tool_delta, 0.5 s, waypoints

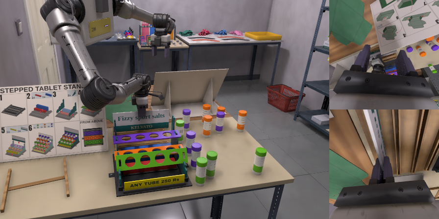R -106 597 1222, 0 100 0, 20 0 -98, 4. L -16 346 1445, 0 100 0, 92 0 -40, 60. Base. Camera 695, 1 42 91, 100 -2 0

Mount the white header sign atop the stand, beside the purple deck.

R499518421500500500496 L500499500500500500499 B500500500
